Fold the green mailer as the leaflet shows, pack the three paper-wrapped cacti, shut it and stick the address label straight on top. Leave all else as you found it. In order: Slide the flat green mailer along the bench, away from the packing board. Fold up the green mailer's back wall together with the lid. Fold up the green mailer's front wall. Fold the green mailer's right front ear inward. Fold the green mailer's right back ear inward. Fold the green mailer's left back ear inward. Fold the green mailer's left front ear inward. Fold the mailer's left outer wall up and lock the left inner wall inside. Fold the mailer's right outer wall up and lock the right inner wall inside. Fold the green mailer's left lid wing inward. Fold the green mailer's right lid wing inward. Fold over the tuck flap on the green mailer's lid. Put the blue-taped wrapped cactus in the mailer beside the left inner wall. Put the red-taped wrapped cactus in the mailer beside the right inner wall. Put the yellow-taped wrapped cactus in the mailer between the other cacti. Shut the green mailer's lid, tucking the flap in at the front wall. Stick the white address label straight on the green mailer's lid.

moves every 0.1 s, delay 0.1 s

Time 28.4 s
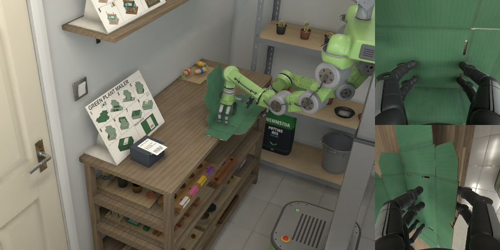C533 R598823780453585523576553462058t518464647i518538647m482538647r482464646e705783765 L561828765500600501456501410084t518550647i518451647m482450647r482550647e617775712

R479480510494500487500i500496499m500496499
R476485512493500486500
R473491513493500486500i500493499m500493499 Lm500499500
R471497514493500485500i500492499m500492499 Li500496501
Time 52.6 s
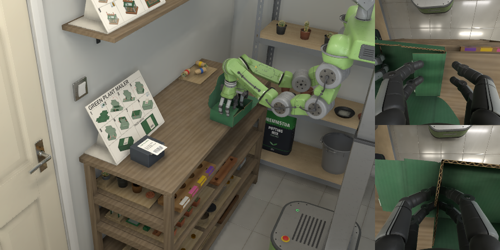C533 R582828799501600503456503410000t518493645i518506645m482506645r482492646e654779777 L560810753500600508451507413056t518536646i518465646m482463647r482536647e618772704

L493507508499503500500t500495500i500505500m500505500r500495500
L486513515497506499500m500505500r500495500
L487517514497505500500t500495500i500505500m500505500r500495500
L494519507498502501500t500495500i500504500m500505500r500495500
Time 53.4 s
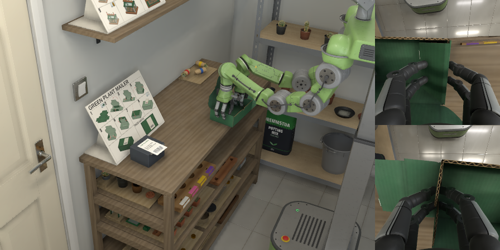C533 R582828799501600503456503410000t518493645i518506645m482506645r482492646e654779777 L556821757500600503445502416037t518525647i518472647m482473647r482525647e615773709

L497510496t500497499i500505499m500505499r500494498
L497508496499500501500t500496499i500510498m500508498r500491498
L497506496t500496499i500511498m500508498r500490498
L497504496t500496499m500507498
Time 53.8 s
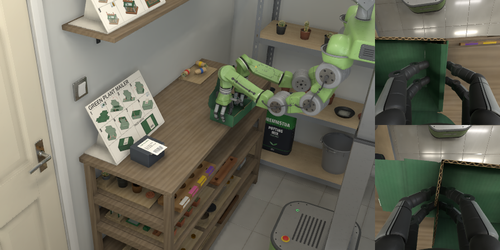C533 R582828799501600503456503410000t518493645i518506645m482506645r482492646e654779777 L555824756499600501445500416027t518520646i518478646m482479645r482518645e615774708

Lt500496499i500508498m500508499r500494499
L498501499t500495499i500509498m500509498r500494499
Li500510497m500510498r500493498
Lt500496499i500511497m500511497r500492497
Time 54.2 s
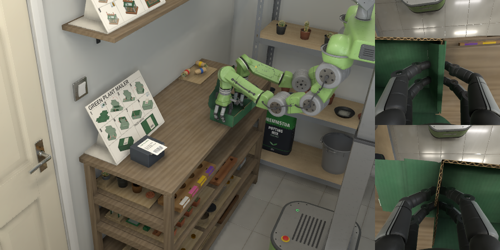C533 R582828799501600503456503410000t518493645i518506645m482506645r482492646e654779777 L554824755499600501445500416020t518516645i518480646m482481645r482515645e615774708

R499501500500500500500 L499501500t500496498i500511496m500511496r500490496
Lt500495498i500512496m500512496r500489496
L500500500t500494498i500513496m500513496r500488496
R502501499 Lt500493498i500514496m500514496r500486495
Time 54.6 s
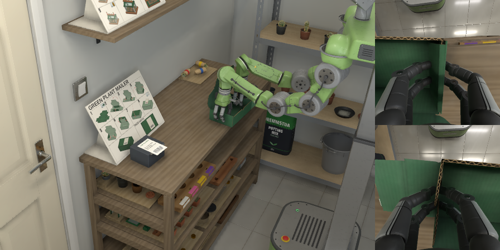C533 R581828799501600503456503410000t518492646i518506645m482506646r482493646e654779777 L554824756499600501445500416018t518516644i518481645m482482645r482515645e615774708

Lt500492497i500515495m500515495r500485494
R504506498499500499500t500518490i500476486m500475485r500528484 L502500498t500491496i500516494m500516494r500483493
R508515496498499498500t500527483i500465475m500464473r500539472 L503501497t500490496i500517493m500517493r500482492
R510518495i500464474m500463472r500540471 L503501497i500518493m500518493r500481492
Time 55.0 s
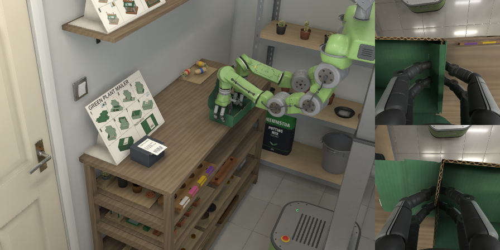C533 R581828799500600503456503410000t518493646i518506645m482506646r482493646e654779777 L554824755499600501445500416017t518515645i518482645m482483645r482515645e615774708

R509518495t500527483m500463473 Lt500489495i500519492m500519492r500479491
Lt500488495i500520491m500520492r500478490
R508518496 Li500521490m500520491r500477489
Lt500488494m500519491r500477488
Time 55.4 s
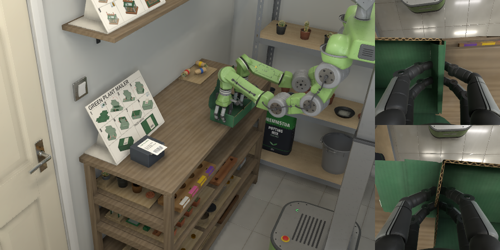C533 R582828799500600503457503410000t518493645i518506645m482506645r482494646e655779777 L555824754498600501445500416012t518513644i518486644m482487644r482514644e616774707

Lt500488495i500516493r500477489
Lt500489495m500514494r500479489
Li500515494m500515493r500478489
Lt500488494i500516492m500516492r500477488
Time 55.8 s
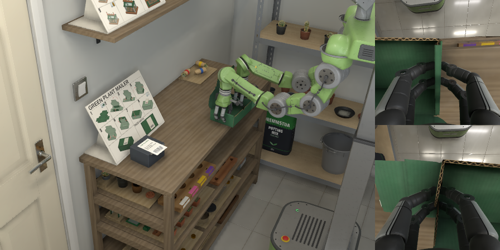C533 R582828799500600503457503410000t518493645i518506645m482506645r482494646e655779777 L554825754498600501446500416004t518510643i518490642m482491643r482511643e616774707

Lt500487493i500517491m500517491r500476487
Li500518491m500518491r500475486
L502500503t500488494i500516492m500516492r500478489
L502502503t500493497i500510496m500510496r500484493
L502503503t500496498i500505498m500505498r500488495
L502504502t500499500i500501500m500502500r500491497
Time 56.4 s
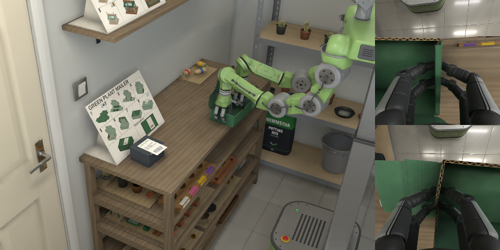C533 R582828799500600503457503410000t518493645i518506645m482506645r482494646e655779777 L554825754498600501446500416005t518511643i518490643m482491643r482511643e615774707

L502506502t500499500i500499500m500499500r500494498
L502508502t500501500i500498501m500498501r500496499
L502509502t500501500i500497501m500497500r500497499
L502507503t500502501i500497502m500497501r500498500
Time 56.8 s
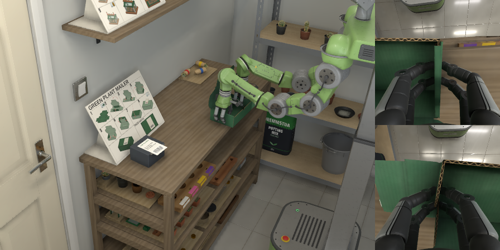C533 R582828799500600503456503410000t518493645i518506645m482506645r482494646e654779777 L554827754498600501445500416008t518512643i518488643m482489644r482511643e616775707

L502505503t500502501i500499500m500499500
L502504502t500498501i500503500m500503500r500495500
L502503501r500494499
hold
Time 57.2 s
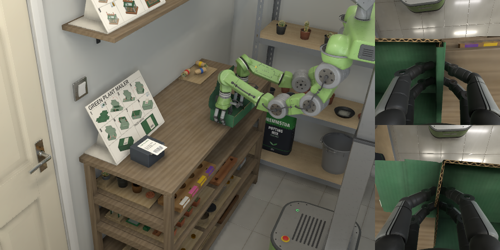C533 R582828799500600503456503410000t518493645i518506645m482506645r482494646e655779777 L555828754498600501445500416009t518513645i518488644m482489644r482513645e616776707

Lt500497499i500502499m500502500r500493498
Lt500498499
hold
R508517496t500514493i500480489m500479489r500522488 Lt500499500i500501500m500501500r500497499
R507514497t500501500i500499500m500499500r500501500 L502499500t500500501i500500501m500499500r500501500
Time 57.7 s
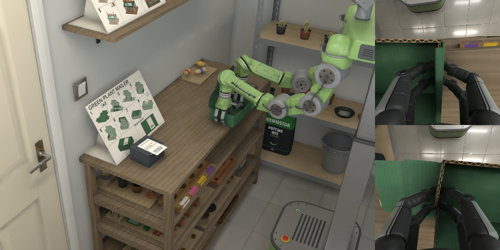C533 R582828799500600503456503410000t518493645i518506645m482506645r482494646e655779777 L555828754498600501445500416008t518512645i518489644m482489644r482512644e616776707

R506511497t500499500i500501500m500501500r500499500 L503498500t500501500i500499500
R505508498t500498500i500501500m500501500r500499500 L503498502t500502500i500498500m500498500r500502500
R504505499t500498500i500502500m500502500r500498500 L503498504t500503500i500497500m500497500r500502500
R503502500t500497500i500502500r500497500 L503498504t500503500i500496500m500496500r500502500
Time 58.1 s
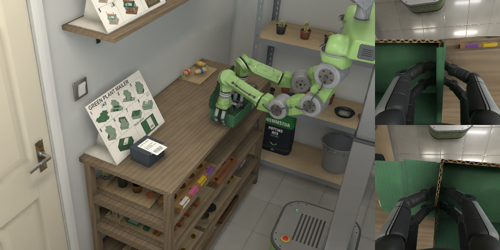C533 R582828799502600502457503410001t518491645i518508645m482508645r482492645e654779777 L555828755499600501445500416013t518516646i518487644m482487644r482516645e616776707

R503495500t500490501i500510501m500511501r500488501 L503498504500500499500t500510500i500490501m500490501r500509500
R504486500t500481501i500519501m500520502r500480501 L503498504t500516501i500486502m500486502r500515501
R504475500501495500500t500480501i500521501m500522501r500478501 L502498503t500512501i500488502m500487502r500513501
R506468499503486501500t500482501i500519501m500520501r500481501 L502498503499500500500t500505500i500492501r500507501
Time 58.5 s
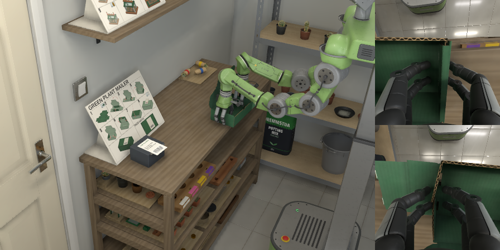C533 R583823799502600502459503409034t518473646i518524646m482524646r482475646e655777777 L556827757500600501445500416040t518530646i518474646m482475646r482528646e616775708

R509468502505474502500t500491500m500512500r500489500 L503498503
R514473510507463503500m500506500 L503499502i500498500m500498500
R519482518508457504500i500503500 L503502501500500499500
R522493524508455504500 L503506500i500499500m500499500
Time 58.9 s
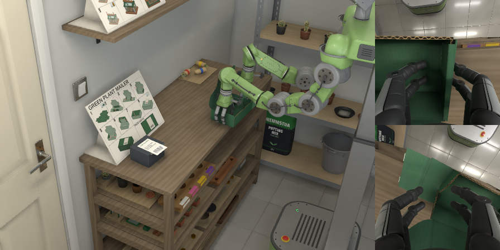C533 R587812802495599510500510400054t518464646i518535647m482536647r482464647e659774776 L557827758500600500445500416043t518530646i518471646m482471646r482531646e616775709

R521500524509455504500 L502509499
R517502519509455504500 L502511498
R510501512507466503500 L502513497t500500501m500498501
R503501505503484501500 L502513497499500500500i500497502m500497502
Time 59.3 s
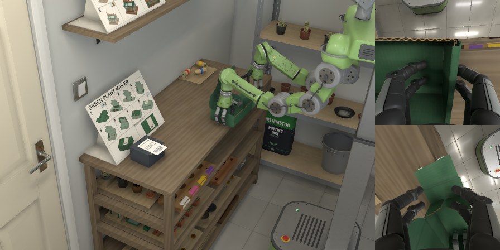C533 R595811812479597514563524426055t518464646i518536646m482536647r482464646e674779775 L557828758500600501445501416042t518530646i518472645m482473645r482531646e616775709

R499501500501496500500 Lm500496502
Li500496503r500499500
Li500495503m500495503
Li500495503m500494503
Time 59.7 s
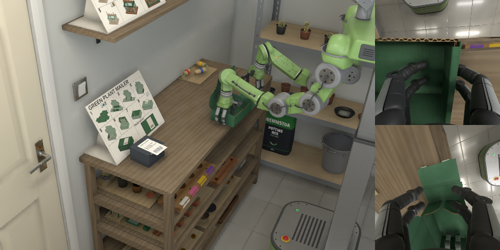C533 R595811812478597514566525429055t518464646i518536646m482536647r482464646e674779775 L557828758501600502445502416042t518530647i518472645m482473645r482531646e616775709

Li500494503
Li500494503m500493503
Li500493503
R500501500 Lm500492503
Li500493503
L502513497i500492503m500491503
R498503500498498499500 L502512497
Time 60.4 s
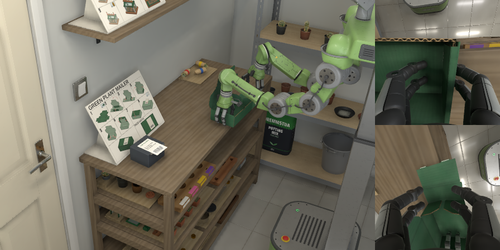C533 R595811812478597514565525429055t518464646i518536646m482536647r482464646e674779775 L557828758501600502445502417043t518530647i518471646m482472646r482530646e616775708

R493517501489490497500 L502506499i500492503m500491503
R488530500480482496500 L502500501i500492503
R484530492479481496500 L497498504m500492502
R483523482483485497500 L493499506498499501500i500496501
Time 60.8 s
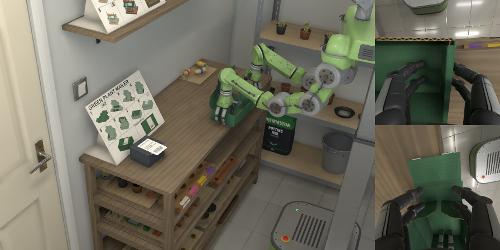C533 R591820811483598491578508438055t518464646i518536646m482536647r482464646e669778780 L557828758501600501445502416048t518530647i518467648m482467648r482530646e616775709

R482513473490491499500 L496504503499498501500i500499500m500497500
R482506468 L501509498i500501499m500500499
R481503466 L503514495i500501499m500501499
R481503467 L504518495i500500501m500501500
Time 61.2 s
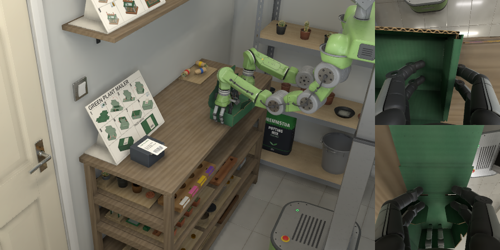C533 R582825798487596477585499447055t518464646i518536646m482535646r482465646e661776781 L555828760500600502446501416046t518530647i518468647m482466647r482530646e614774710

R487502480 L504518495i500500501m500501500
hold
R499501499m500503500 Lm500502500
R501500502 Lt500500499i500500502m500502501
